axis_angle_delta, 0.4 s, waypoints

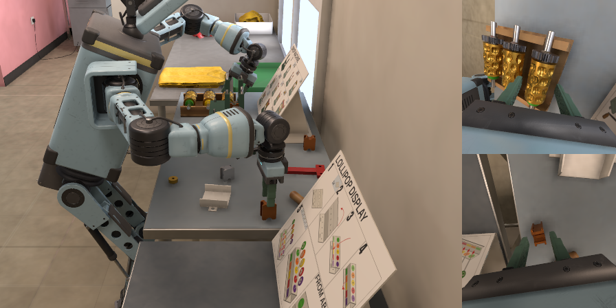R 436 -534 66, -1 0 -100, 1 100 0, 42. L 481 297 68, -49 9 -87, 85 -15 -50, 66. Base. Camera 141 -1623 762, 15 88 -45, 98 -17 0

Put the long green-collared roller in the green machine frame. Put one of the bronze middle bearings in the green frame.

right position: 0.1 0.0 -2.2; rotation: 0.80 0.37 -0.47 0.2; gripper: 1.8
left position: -1.2 0.2 -2.1; rotation: -0.01 0.15 0.99 0.5; gripper: 4.1
